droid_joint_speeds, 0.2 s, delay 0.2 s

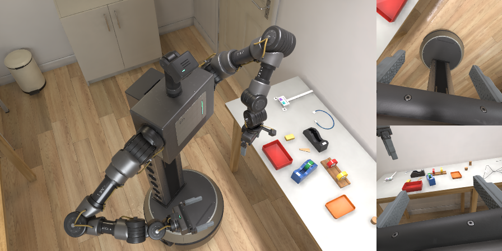R joints -30 59 15 137 -23 16 -129, 379 -259 1107, 53 84 -7, 85 -52 9, 110. L joints 138 9 -129 134 -38 17 -153, 369 118 1121, 0 0 -100, 0 -100 0, 110. Torso joints 815. Base. Camera 700 -686 2415, -39 45 -80, 80 59 -5

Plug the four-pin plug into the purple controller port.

[0.00, 0.00, 0.00, 0.00, 0.00, 0.00, 0.00, 0.00, 0.00, 0.00, 0.00, 0.00, 0.00, 0.00, 0.00, 0.00, 0.000, 0.170, 0.008, 0.52]
